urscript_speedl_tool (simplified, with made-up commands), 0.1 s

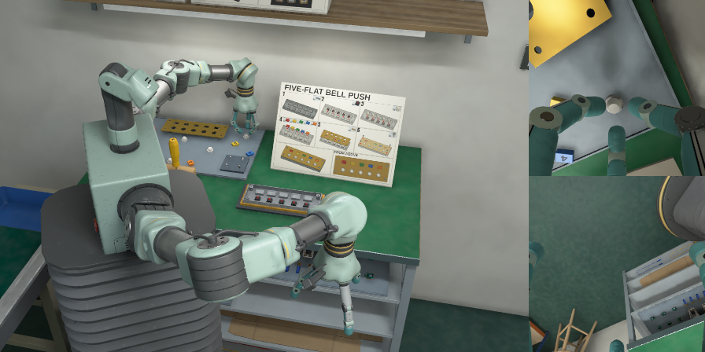R 147 977 872, 0 100 0, -30 0 96, 142, tips 0 -82 147, 71 41 147, -71 41 147. L -64 1209 1909, 0 100 0, 22 0 98, 26, tips 0 21 146, 18 -10 146, -18 -11 146. Base. Camera 1254, 0 60 80, 100 0 0

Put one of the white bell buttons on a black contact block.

right: speedl(in_tool([0.000, 0.000, 0.000, 0.00, 0.00, 0.00]), a=5)
right: rq_move(0)
right: set_thumb([0.000, 0.000, 0.000])
right: set_index([0.000, 0.000, 0.000])
right: set_middle([0.000, 0.000, 0.000])
left: speedl(in_tool([-0.006, -0.017, 0.066, 0.00, 0.00, 0.00]), a=5)
left: rq_move(208)
left: set_thumb([0.000, 0.000, 0.000])
left: set_index([0.000, 0.000, 0.000])
left: set_middle([0.000, 0.000, 0.000])
set_base([0.000, 0.000, 0.00])
